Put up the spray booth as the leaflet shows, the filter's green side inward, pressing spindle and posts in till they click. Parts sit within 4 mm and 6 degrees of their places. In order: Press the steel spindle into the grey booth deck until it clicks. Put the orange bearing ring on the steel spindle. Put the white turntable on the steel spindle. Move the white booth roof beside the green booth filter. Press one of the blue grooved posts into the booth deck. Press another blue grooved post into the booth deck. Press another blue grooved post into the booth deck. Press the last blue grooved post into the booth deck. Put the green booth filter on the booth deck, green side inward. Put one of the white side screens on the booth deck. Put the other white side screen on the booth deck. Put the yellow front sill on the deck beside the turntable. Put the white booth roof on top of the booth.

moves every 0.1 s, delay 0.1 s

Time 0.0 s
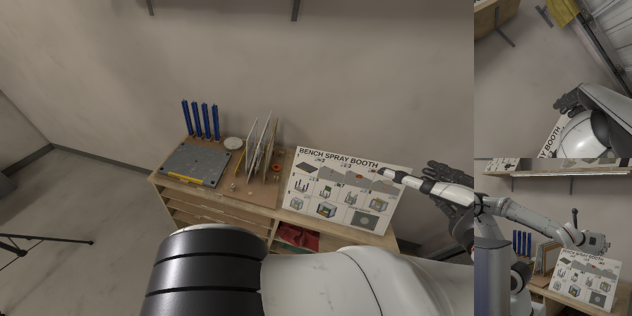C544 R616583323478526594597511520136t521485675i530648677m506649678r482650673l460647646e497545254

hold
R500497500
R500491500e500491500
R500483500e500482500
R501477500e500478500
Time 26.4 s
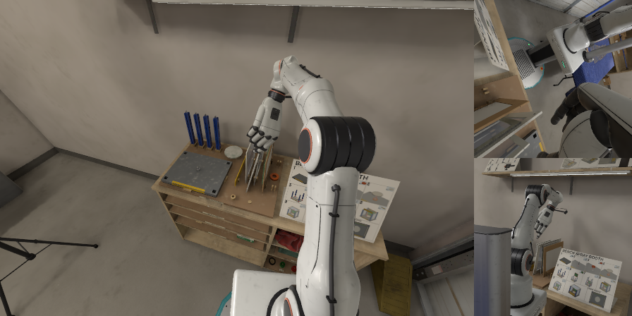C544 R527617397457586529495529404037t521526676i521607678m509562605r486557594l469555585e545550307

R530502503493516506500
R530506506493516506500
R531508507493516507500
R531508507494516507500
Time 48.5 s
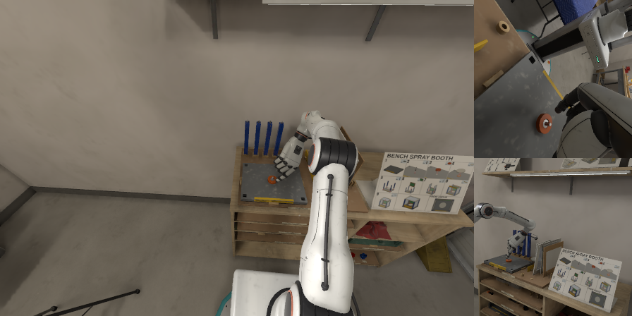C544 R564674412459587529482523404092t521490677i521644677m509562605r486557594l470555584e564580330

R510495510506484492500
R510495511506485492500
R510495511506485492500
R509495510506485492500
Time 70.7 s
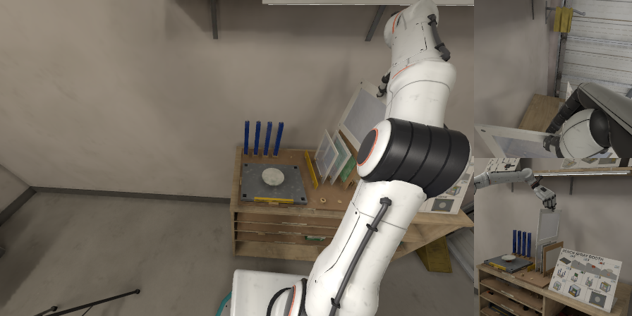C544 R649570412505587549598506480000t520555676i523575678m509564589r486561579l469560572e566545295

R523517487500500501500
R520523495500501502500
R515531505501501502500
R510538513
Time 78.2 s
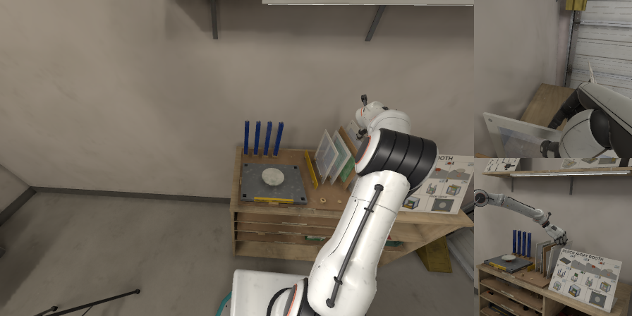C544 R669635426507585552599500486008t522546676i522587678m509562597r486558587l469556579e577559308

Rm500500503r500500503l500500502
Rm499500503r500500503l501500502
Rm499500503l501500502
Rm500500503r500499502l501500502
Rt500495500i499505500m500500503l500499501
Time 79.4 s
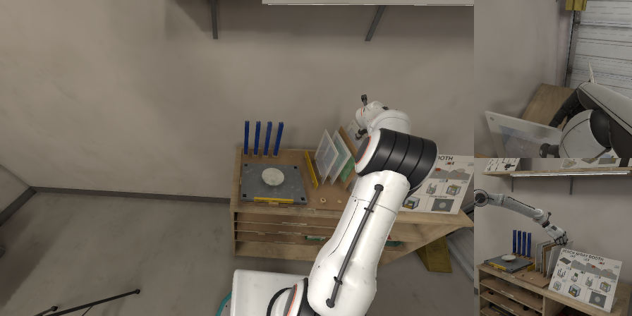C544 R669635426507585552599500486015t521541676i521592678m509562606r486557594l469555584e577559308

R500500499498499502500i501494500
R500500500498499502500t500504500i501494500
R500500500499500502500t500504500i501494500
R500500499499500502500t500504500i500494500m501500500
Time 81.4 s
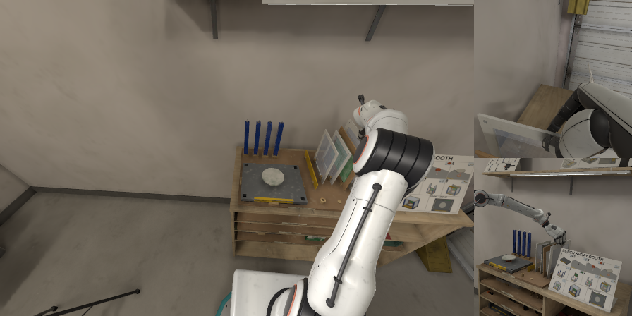C544 R668635426509587549599497487000t522555676i524575678m509562592r486558582l470559574e576559309

hold
hold
R499499499500500499500
R499499499500501498500
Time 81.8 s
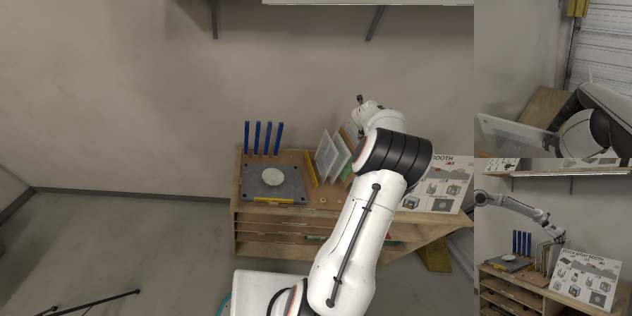C544 R668635426511586549599495487000t522555676i524575678m509564590r486560580l469560572e576559309

R498499499499501497500
R498499499499501496500
R498499498500502496500
R499499498500502496500
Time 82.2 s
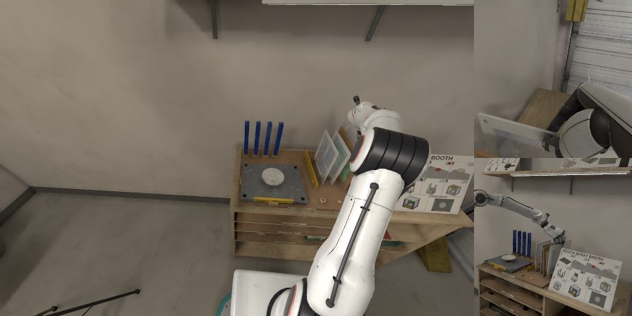C544 R668635426515586548598491485000t522555676i524575678m509564590r486560580l469560572e575559310

R499498499500501496500
R499499500500501497500
hold
R499498499
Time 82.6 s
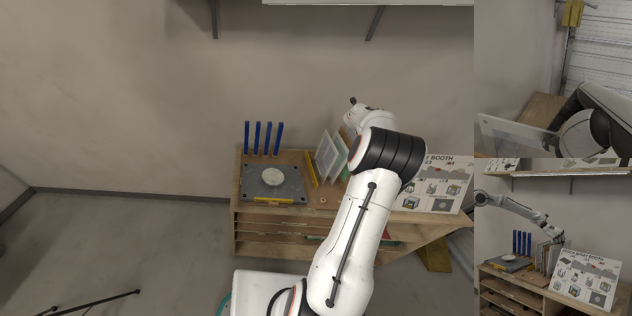C544 R668635426520586548598487483000t522555676i524575678m509564590r486560580l469560572e574559310

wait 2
R499499499
hold
R499500499
R499501499
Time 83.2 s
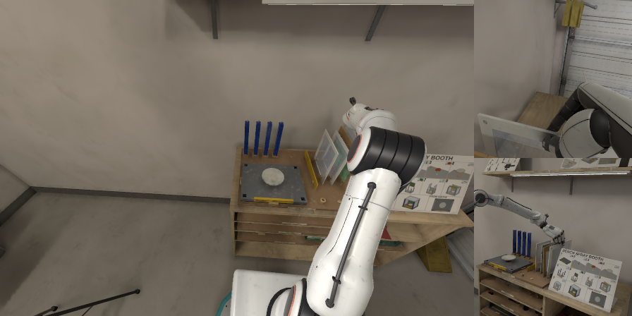C544 R668636426520586548598487483000t522555676i524575678m509564590r486560580l469560572e574559310

R498501499
hold
R499501499
Rt503526490i505471488m500500499r500501499
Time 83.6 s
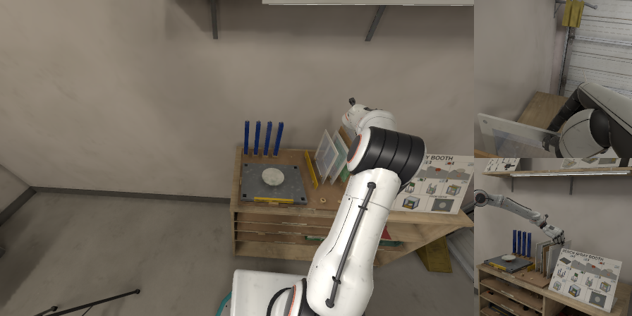C544 R668636426520585548598486483000t522555676i524575679m509564590r486560580l469560572e573559311

Rt501509497i502490496m500500499r500501500
Rt500499500i500500499m500500501r500499500
Rt500499500i500501500m500500501r500499500
Rt500498500i500501500
Rt500498500i500501500
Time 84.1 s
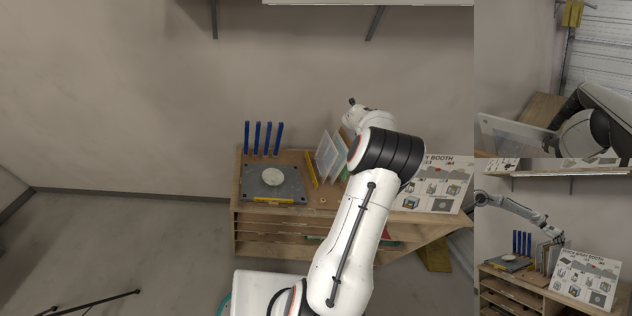C544 R668636426520586548598486483000t522553676i523578679m509564590r486559580l469560572e573559311

Rt500494500i499506499m500499502r500500502l500499502
Rt499488500i497514499m500497505r500499506
Rt499491500i498511499m500499504r500499505l501497507
Rt499497500i499505500m500499510r500498509l501498504
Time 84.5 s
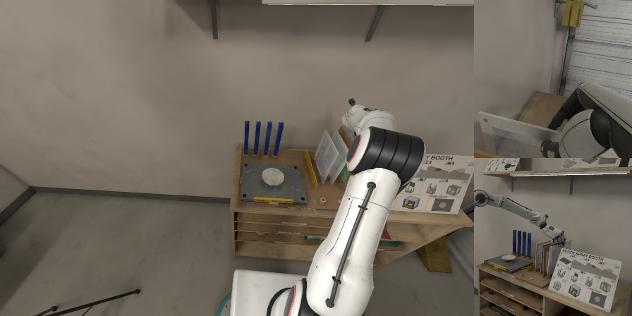C544 R668637426520586548598486483009t522544676i522587678m509562594r486558584l469559574e573559311

Rl501498507
Rm499500507r500500506l501499506
Rt500501501m499500503r500500503
Rm500501503r500500502
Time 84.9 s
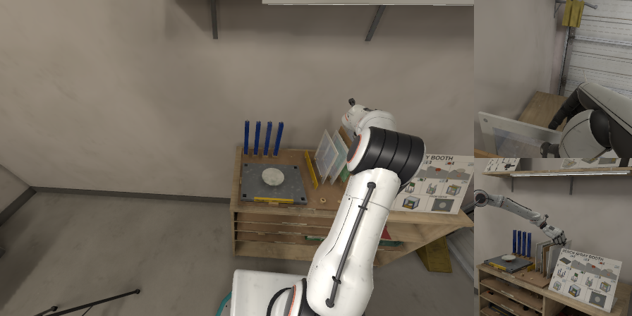C544 R668637426520586548598486483011t521543676i522590678m509561603r486557592l470556583e573559311

Rl500500501
hold
R500495498
R499491498
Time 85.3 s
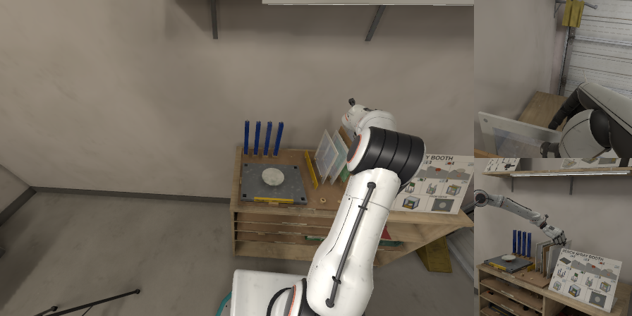C544 R668636426520586548598486483010t521544677i522589678m509562605r486557593l470556584e573559311

R498486497500499500500
R496483498500498500500
R491480499500496501500
R486478502500493501500t500497500i499502500
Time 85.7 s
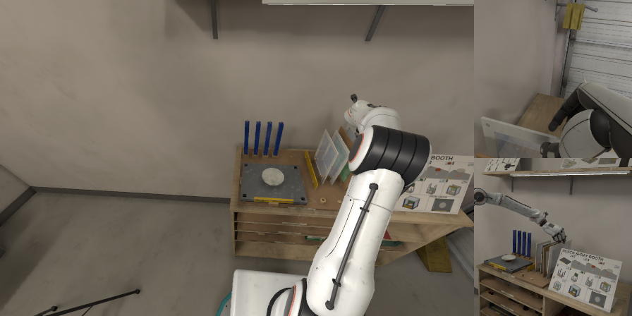C544 R667631425519586548598486485010t521544677i522589678m509562605r486557593l470556584e573557309

R479475504500490501500t500492500i499508500
R474475506500488502500t501489500i500510500
R468477510500485502500i500508500
R464480512500483502500t500496500
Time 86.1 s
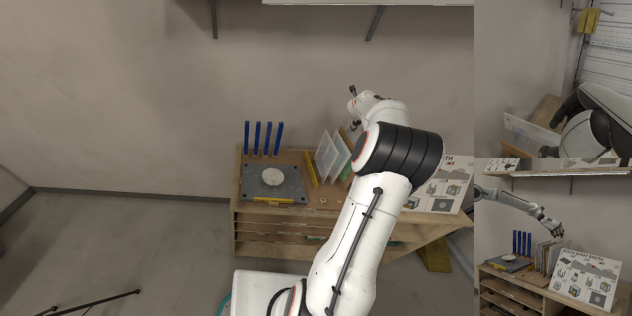C544 R656621428510586550599488501024t521535677i522598678m509562605r486557593l470556584e569552304

R463482513501482502500
R462481514501481502500
R462485514501481503500
R463490514501482503500
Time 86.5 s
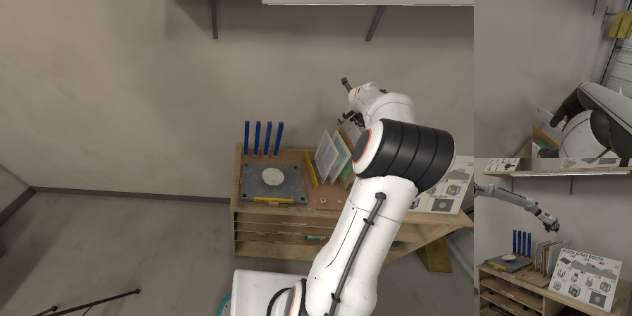C544 R639613435495586551596490527027t521533677i522600678m509562605r486557593l470556584e566548299

R465498513500481503500
R467505512500481503500
R469515511501481503500
R470522511501481503500
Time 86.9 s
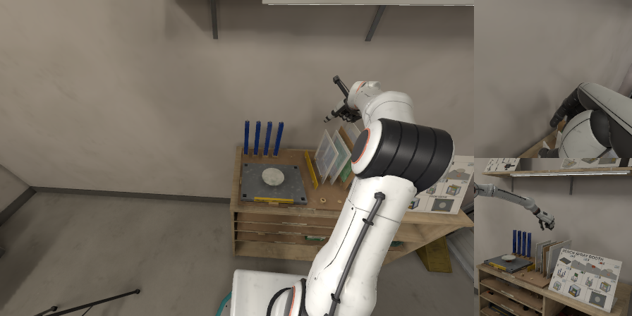C544 R623614441478586546585494552027t521533677i522600678m509562605r486557593l470556584e565548299

R473529511501482503500
R474533511501482503500
R475535510501482504500
R474536510501481504500
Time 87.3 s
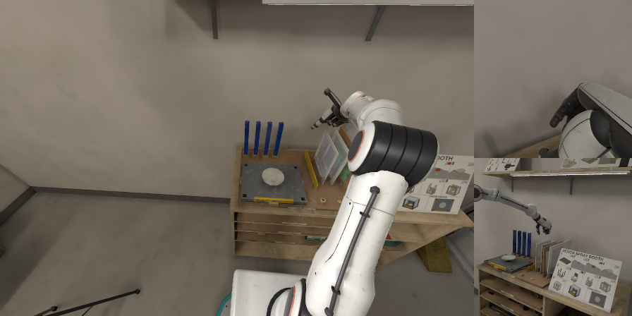C544 R610627446464585537567496574027t521533677i522600678m509562605r486557593l470556584e568552304

R474536510501482503500
R473537511501482503500
R473536511501482504500
R473536511501482504500
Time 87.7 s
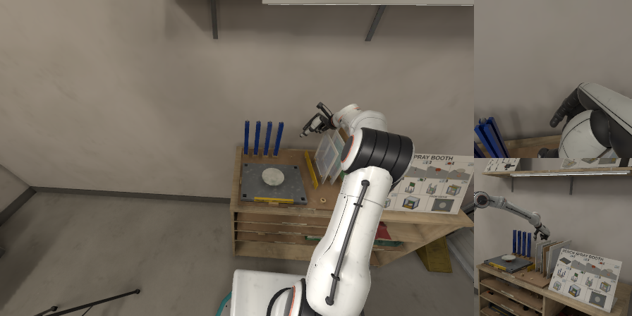C544 R598643451452584525544498590027t521533677i522600678m509562605r486557593l470556584e573562314

R475533510501484503500
R477531509501485503500
R481525507501488503500
R485520505501490502500
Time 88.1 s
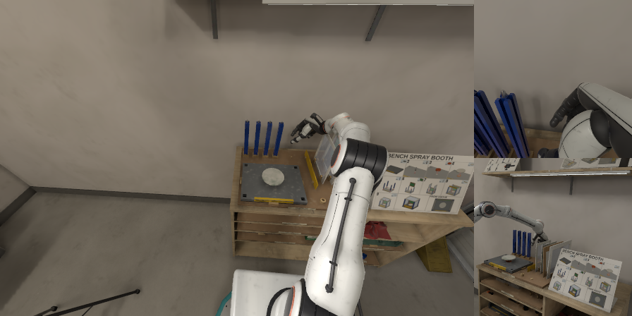C544 R588657455445582513521499598027t521533677i522600678m509562605r486557593l470556584e576576323

R489513503501493502500
R493509502500496501500
hold
R498500499
